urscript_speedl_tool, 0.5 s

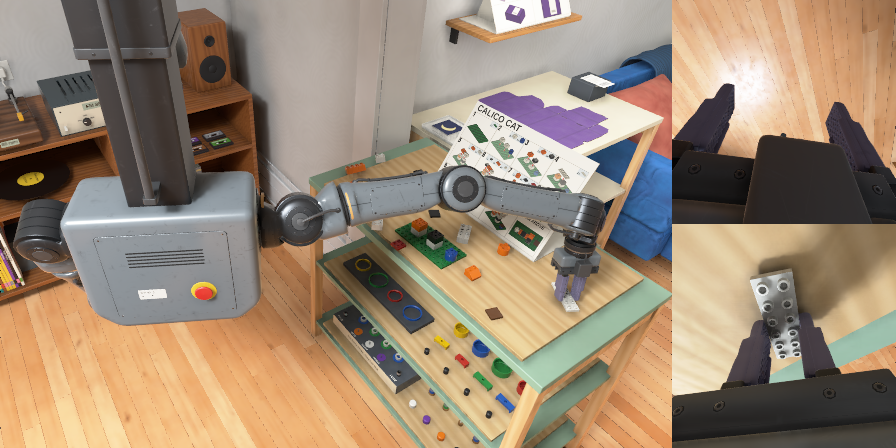R 598 940 916, 2 98 -19, 100 0 7, 31. L -535 1153 1300, 0 100 0, 99 0 12, 94. Base. Camera 1755, 2 62 78, 100 -2 0

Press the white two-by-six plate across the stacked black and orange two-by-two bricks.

speedl(in_tool([0.080, -0.127, -0.134, -0.04, -0.01, -0.23]), a=5) # right
rq_move(203) # right
speedl(in_tool([0.000, 0.000, 0.000, 0.00, 0.00, 0.00]), a=5) # left
rq_move(0) # left
set_base([0.000, 0.000, 0.000])
